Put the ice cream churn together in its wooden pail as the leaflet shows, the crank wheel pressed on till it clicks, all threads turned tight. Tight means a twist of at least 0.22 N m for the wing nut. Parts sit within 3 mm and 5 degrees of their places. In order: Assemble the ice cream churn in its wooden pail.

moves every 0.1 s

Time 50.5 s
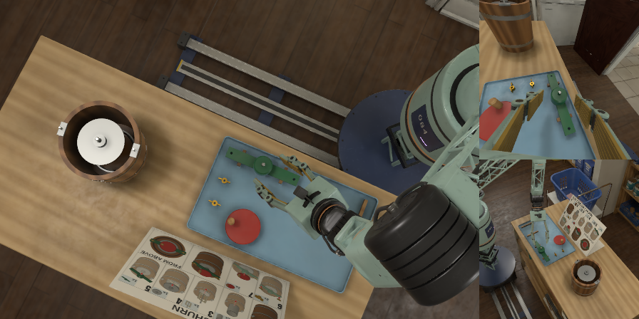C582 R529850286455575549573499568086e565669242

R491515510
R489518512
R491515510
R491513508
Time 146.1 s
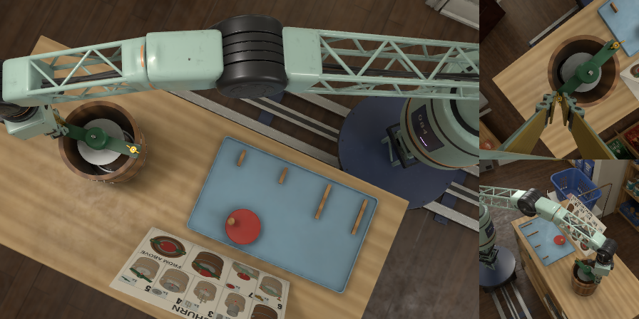C582 R393816313500600500528500404014e510710319

R500499500500539499500
R500499500500538499500
R500499500500538500500
R500499500500539500500
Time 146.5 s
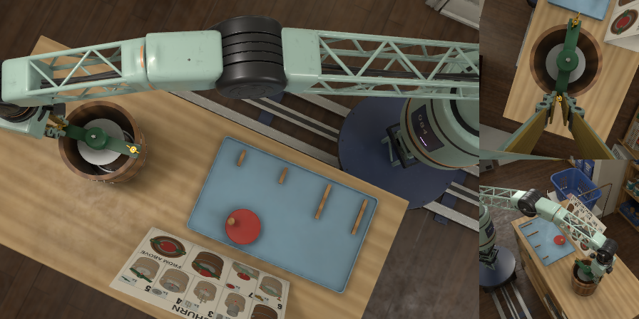C582 R393816313500600500469500405014e509711319

R500499500500539500500
R500499500500539500500
R500499500500539500500
R500499500500538500500
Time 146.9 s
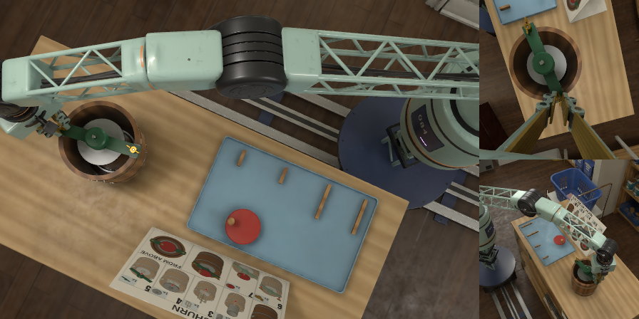C582 R393816313500600500420500440014e509710319

R500499500500538500500
R500499500500539500500
R500499500500539500500
R500499500500539500500
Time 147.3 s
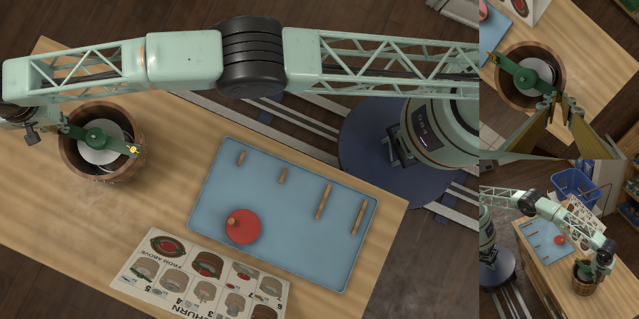C582 R393816313500600500400500495014e509710319

R500499500500539500500
R500499500500538500500
R500499500500538499500
R500499500500539499500
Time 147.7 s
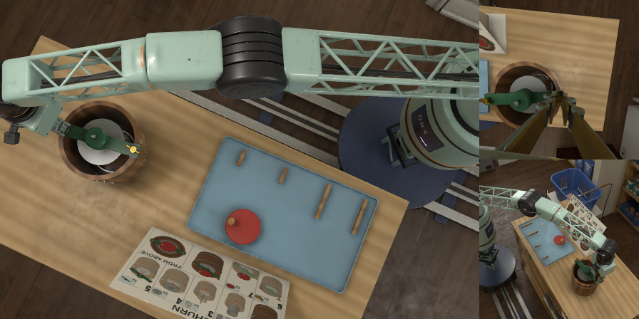C582 R393816313500600500415500553014e509710319

R500499500500539500500
R500499500500539500500
R500499500500538500500
R500499500500536500500
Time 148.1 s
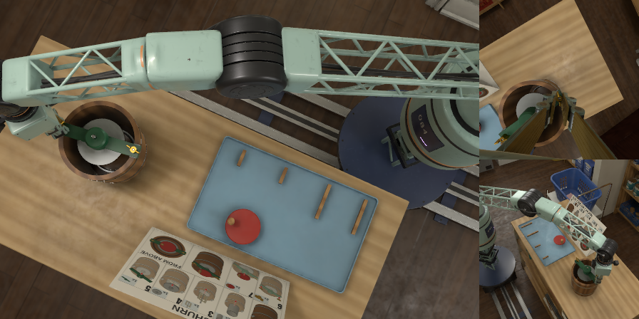C582 R393816313500600500459500591014e509710319

R500498500500526500500
R500498500500513500530
R500498500500505500500
R500498500500502500500
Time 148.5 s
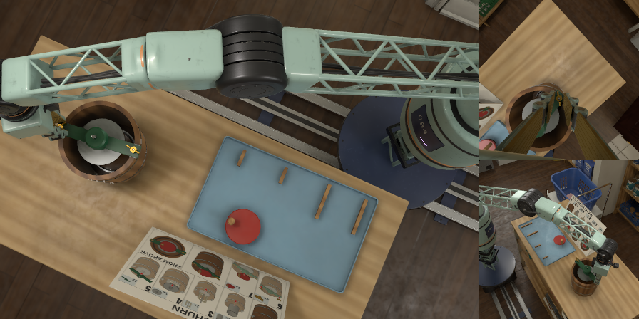C582 R393815313500600500478500598032e509710319

hold
hold
hold
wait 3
R500501500500483500500
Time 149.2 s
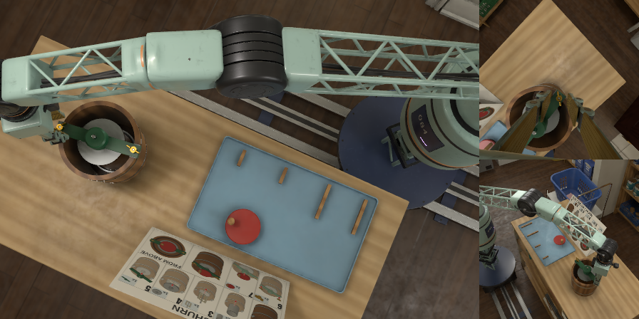C582 R393816313500600500478500598045e509710319

R500501500500466500500
R500500500500460500500
R500499500500460500500
R500500500500460500500
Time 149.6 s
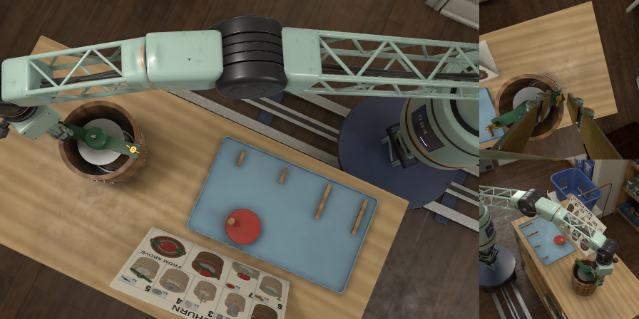C582 R393816313500600500429500570044e509711319

R500501500500460500500
R500500500500461500500
R501500500500461500500
R501500500500460500500
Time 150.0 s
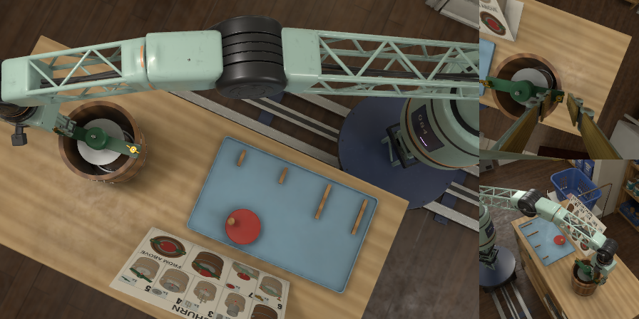C582 R393816313500600500401500516044e509711319

R500500500500460500500
R499500500500461500500
R500500500500461500500
R500500500500460500500
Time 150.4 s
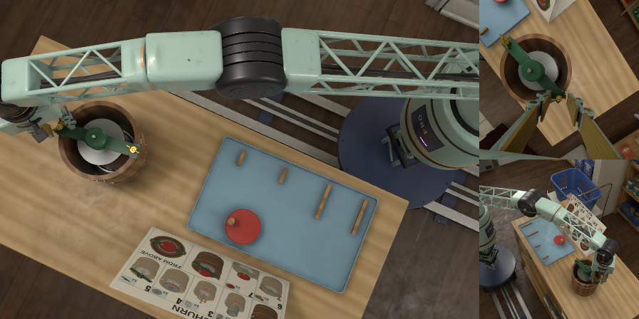C582 R393816313500600500410500456044e509711319

R500500500500460500500
R500500500500461500500
R500500500500461500500
R500500500500460500500
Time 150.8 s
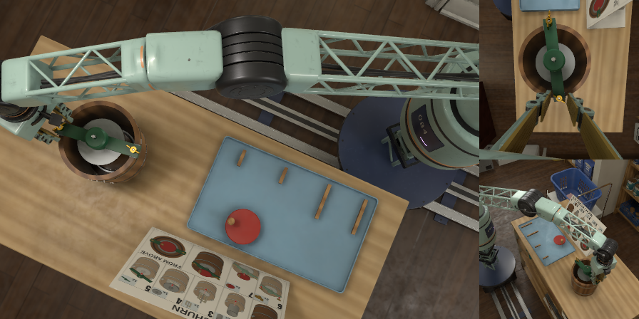C582 R393816313500600500453500412044e509711319

R500500500500460500500
R500500500500464500500
R500500500500476500500
R500501500500488500460
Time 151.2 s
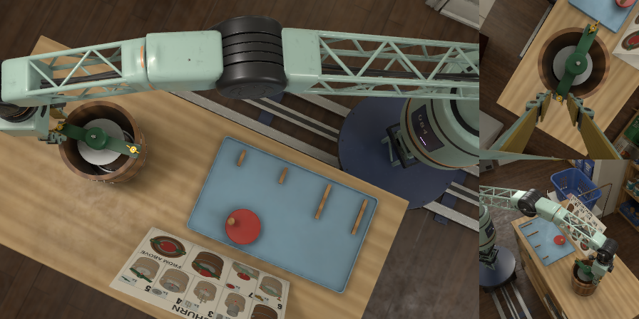C582 R393816313500600500503500400044e509711319

R500500500500495500460
R500499500500499500460
hold
R500500500500500500467
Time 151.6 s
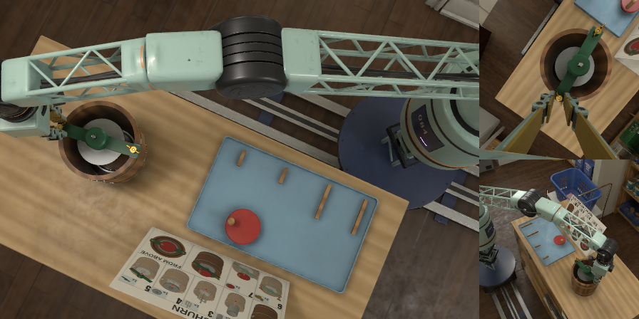C582 R393816313500600500507500400019e509711319

hold
hold
hold
hold
R501500500500517500500
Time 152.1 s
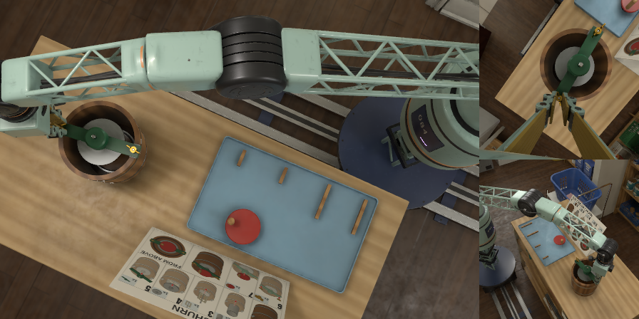C582 R393816313500600500507500400014e509711319

R501500500500535500500
R501500500500540500500
R501500500500540500500
R500500500500540500500
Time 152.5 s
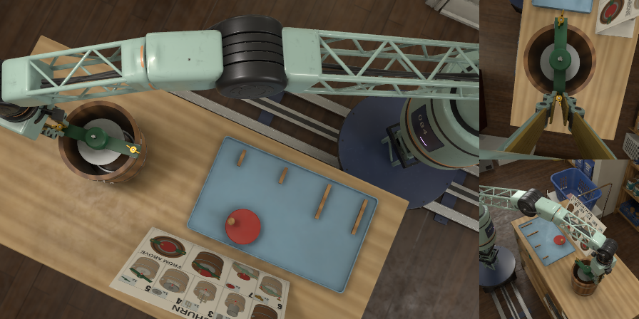C582 R393816313500600500452500412014e509710319

R500500500500540500500
R500500500500540500500
R500500500500540500500
R500500500500540499500
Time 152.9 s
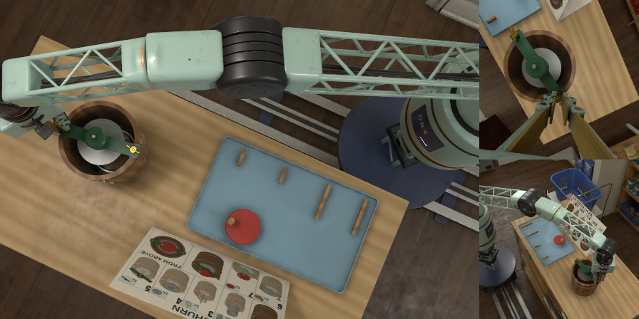C582 R393816313500600500410500457014e509710319

R500500500500540499500
R500500500500540500500
R500500500500540500500
R500500500500540500500
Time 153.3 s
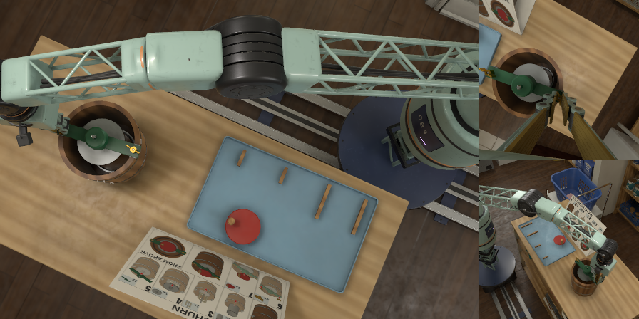C582 R393816313500600500401500517014e509711319

R500500500500540500500
R500500500500538500500
R500500500500527500500
R500500500500515500500
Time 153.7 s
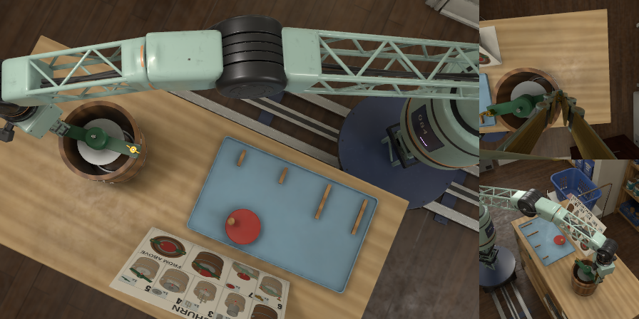C582 R393816313500600500423500564014e509710319

R500500500500507500500
hold
hold
R500500500500502500530
hold
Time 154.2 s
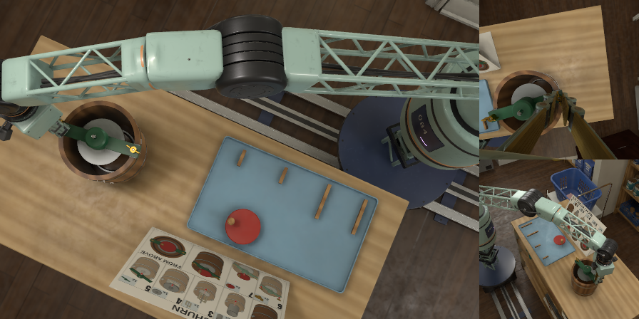C582 R393816313500600500426500568014e509710319

hold
hold
hold
hold
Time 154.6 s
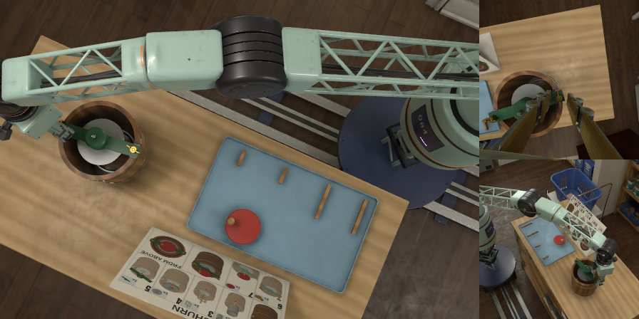C582 R393816313500600500427500569045e509710319

hold
hold
R500492500
R501484500500500500540
R504475499499499500540
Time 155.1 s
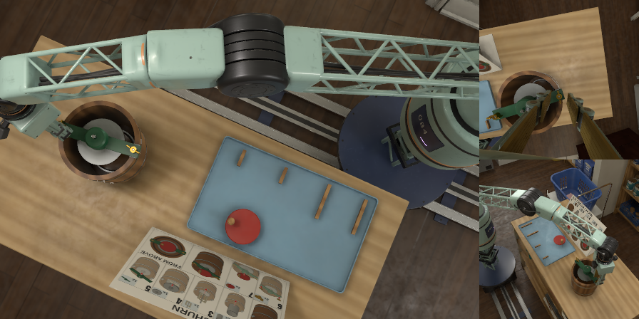C582 R393811313500600500427500569048e510709319

R508472497498499501540
R518474494497499501540
R529479492497499501540
R535484490496499502540
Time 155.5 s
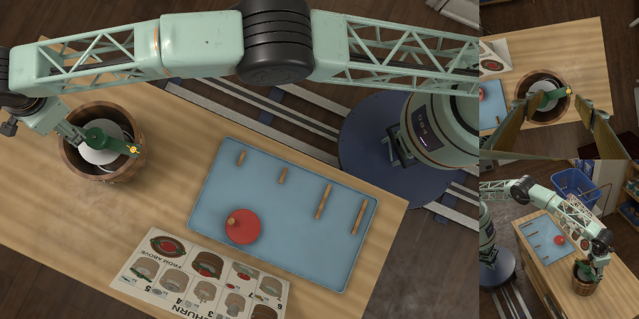C582 R403801310497600496426501567092e518692320

R540488487495498502539
R543491486495498502500
R546495485495498502500
R550497484494498502500
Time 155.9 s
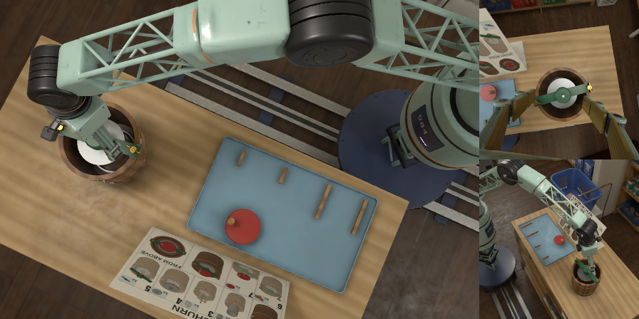C582 R422798303491599488424501565126e534667320

R551500484493498502500
R550503483493497502500
R549506483493497501500
R549507483492497501500
